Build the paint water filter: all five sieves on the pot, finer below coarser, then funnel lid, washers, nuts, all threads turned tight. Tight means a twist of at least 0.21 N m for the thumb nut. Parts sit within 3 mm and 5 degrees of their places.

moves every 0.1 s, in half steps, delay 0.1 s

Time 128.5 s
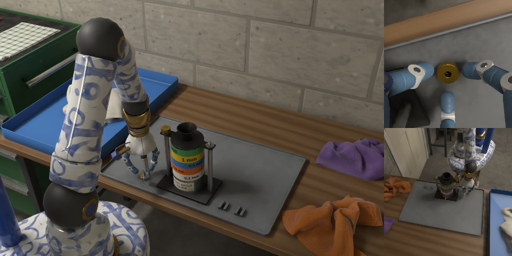C535 R455723505500600499472501596037t500474646i522514646m477513646e450594458

R500510500t500502500i499499500m502499500
R499508502t500504500i497498500m504498500
R498506499t500504500
Rt500504500i497498500m504498500
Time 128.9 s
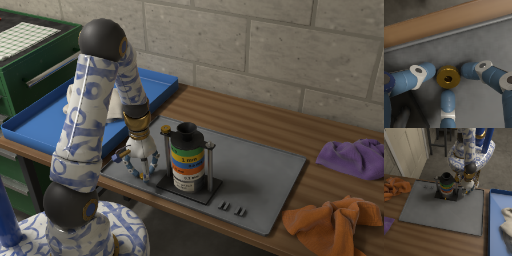C535 R455725505500600499471501596032t500476646i521513646m479512646e450595460

R500500500t500504500i497498500m504498500
Rt500504500i497498500
Rt500504500i497498500m504498500
R500498500t500501500i499499500m501499500
R497488501t500504498i495497498m505497498
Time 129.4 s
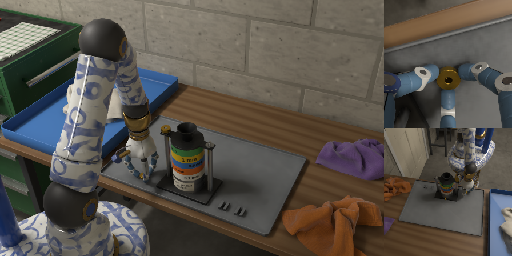C535 R455726505500600499471501596025t500480647i518511647m483510647e450595460

R493472501t500507496i491494495m509495495
R488448500500504500500t500509496i490494494m511494494
R483428502500508500500i490494495
R479408505500514500500t500508497m509494495
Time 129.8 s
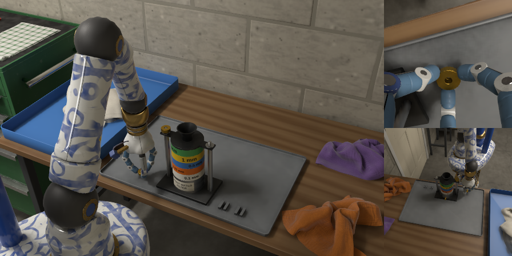C535 R454720505500600499472501596022t500481646i517510646m484509646e448592456

R479398505500520500500
R486392501499526502500
R495392497499528502500
R514394492499530502500
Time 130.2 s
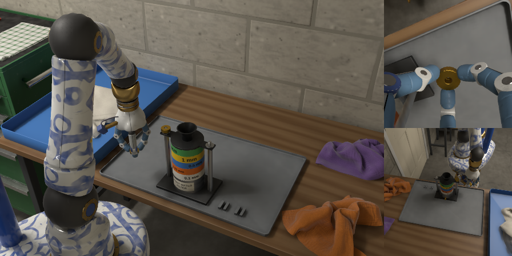C535 R450699506500600500486500599022t500481646i517510646m484509646e441585443

R535398487500530500500
R559412480500530500500
R577428476498528499500
R592448473497528501500
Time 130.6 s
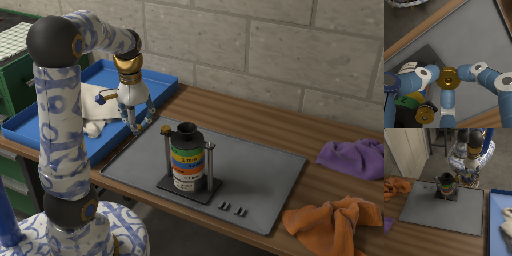C535 R456678503500600500508500600022t500481646i517510646m484509646e436582431

R602462469498530499500
R605472467500530500500
R602478467500528500500
R606484469498528499500
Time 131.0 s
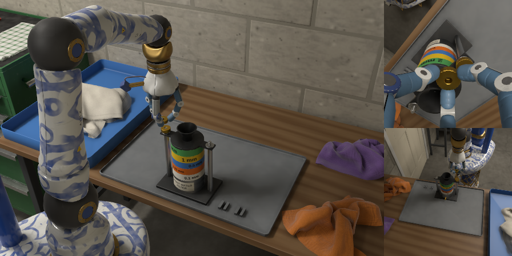C535 R477669497499600500529500596022t500481646i517510646m484509646e438582430

R604488468499526497500
R596498471499520497500
R582510475499514497500
R552522485
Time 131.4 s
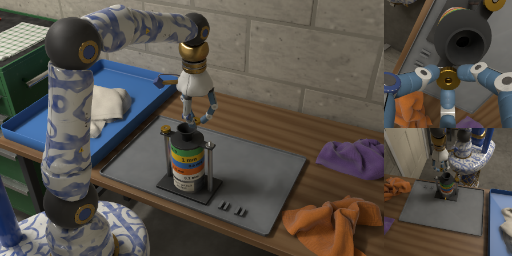C535 R498666490499600500546501589022t500481646i517510646m484509646e445583433

R522528494500502500500
R506520497
hold
hold
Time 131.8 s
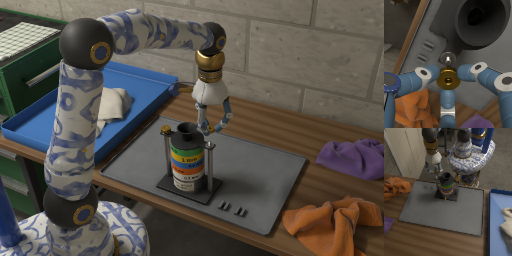C535 R506671488499600499549501587022t500481646i517510646m484509646e449585435

hold
R497510501
R497522501
R497524501
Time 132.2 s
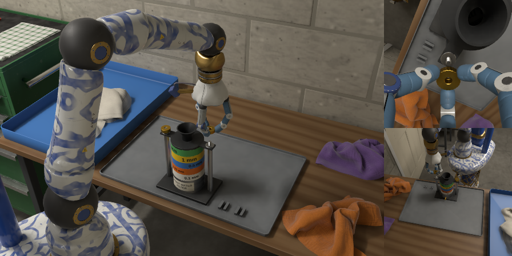C535 R505672488499600499549501587022t500481646i517510646m484509646e449585435

R498522499
R500520500
R502518501
R500516500
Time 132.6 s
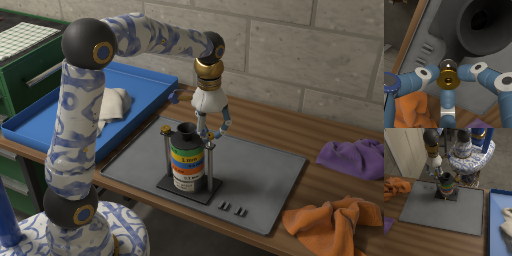C535 R505677488499600499549501587022t500481646i517510646m484509646e450585436

R500512500
R500510500
R500506500t500508496i492494496m510496496
hold
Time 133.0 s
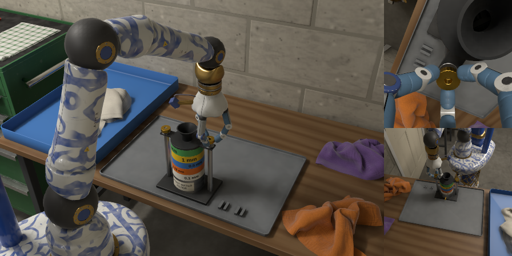C535 R505680488499600499549501587022t500481646i517510646m484509646e451586437

hold
hold
hold
R500500500500550500500
R499500502500600500500
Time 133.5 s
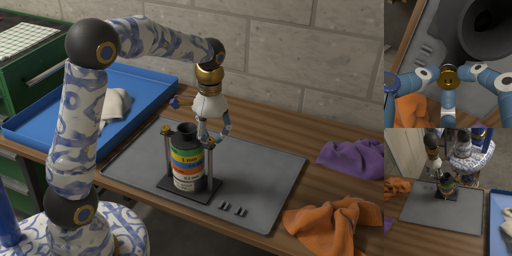C535 R505680488500600499552501586022t500481646i517510646m484510646e451586437

R499500502500620500500i491495496m509494495
R499500502500618500500
R499500502502622501500
R499500502502622501500
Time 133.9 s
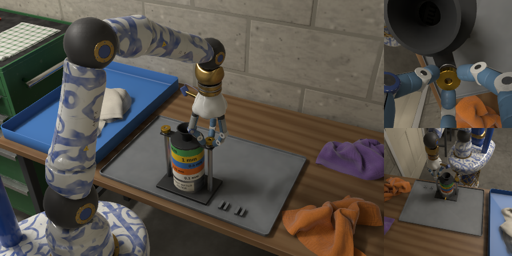C535 R505680488499600499599501516022t500481646i517510646m484510646e450586438

R501500503500620500500
R501500503500620500500
R502500501500620500500
R502500501500622500500
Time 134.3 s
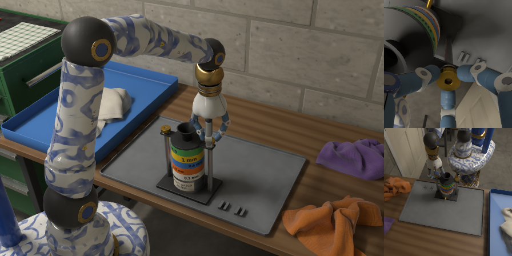C535 R505680488499600500575501433022t500481646i517510646m484510646e449586439

R502500501500622500500
R502500501502622501500
R502500501502620501500
R502500501500614500500t500505498i493496497m507495497
